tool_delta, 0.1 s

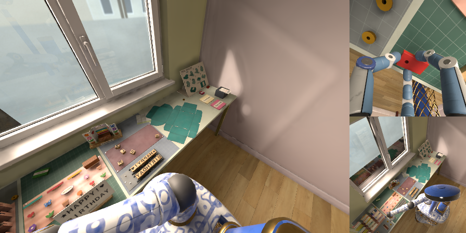R -571 726 -78, 0 100 0, 62 0 78, 30, tips 0 -22 146, 21 12 147, -20 11 146. Base. Head -46 44. Camera 1537, 0 69 72, 100 0 0

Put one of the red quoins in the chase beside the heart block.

R501506458500500500485t500508497i487493494m513495495 B500500500
